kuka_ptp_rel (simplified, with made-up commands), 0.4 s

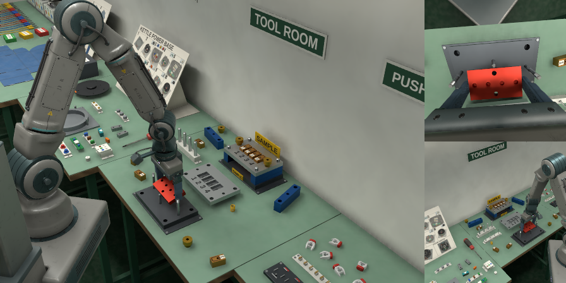R joints 33 23 -20 136 31 22 -35, 295 -272 72, 8 -1 -100, 71 70 5, 100. Torso joints 512. Base. Camera -789 -606 943, 83 15 -53, 18 -98 0

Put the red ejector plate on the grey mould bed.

PTP_REL {A1 -3.00, A2 -1.22, A3 -3.20, A4 -1.16, A5 -3.60, A6 3.98, A7 3.86}
GRIP(89.4)
